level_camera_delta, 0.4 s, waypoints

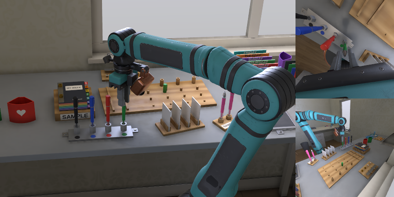R -55 914 1471, 1 100 -2, 53 1 85, 22. Camera 1047, 2 52 85, 100 -3 0

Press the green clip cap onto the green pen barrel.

R502476503500498500506
